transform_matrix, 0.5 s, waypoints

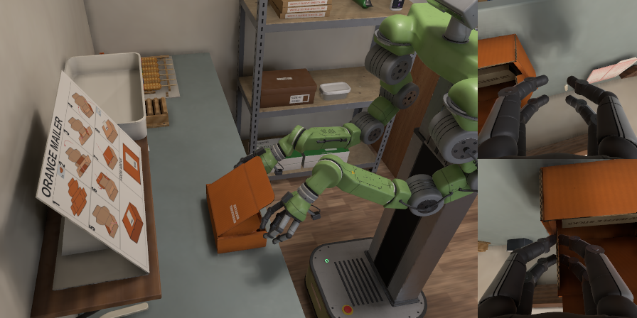R 592 -109 888, 83 0 -56, 3 100 4, 0, tips 19 -6 146, 18 7 146, -18 8 146, -18 -6 146. L 555 182 926, 66 17 -73, 3 97 26, 28, tips 18 22 146, 18 -22 147, -18 -22 147, -18 22 147. Base. Camera 824 924 1889, -16 -74 -66, -98 19 3
right matrix: -0.563 0.029 0.826 0.592 0.052 0.999 0.001 -0.109 -0.825 0.044 -0.563 0.888; gripper: 0.000; thumb: 0.019 -0.006 0.146; index: 0.018 0.007 0.146; middle: -0.018 0.008 0.146; ring: -0.018 -0.006 0.146
left matrix: -0.747 0.026 0.664 0.555 0.188 0.966 0.174 0.182 -0.638 0.256 -0.727 0.926; gripper: 0.028; thumb: 0.018 0.022 0.146; index: 0.018 -0.022 0.147; middle: -0.018 -0.022 0.147; ring: -0.018 0.022 0.147
base: 0.000 0.000 0.000

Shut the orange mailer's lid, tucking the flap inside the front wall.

right matrix: -0.559 0.029 0.829 0.593 0.054 0.999 0.001 -0.109 -0.827 0.045 -0.560 0.888; thumb: 0.019 0.005 0.141; index: 0.018 -0.008 0.139; middle: -0.018 -0.008 0.138; ring: -0.018 0.008 0.139
left matrix: -0.765 0.197 0.614 0.587 0.251 0.968 0.003 0.183 -0.594 0.156 -0.789 0.969; gripper: 0.042; thumb: 0.018 0.031 0.146; index: 0.018 -0.031 0.147; middle: -0.018 -0.031 0.147; ring: -0.018 0.031 0.147
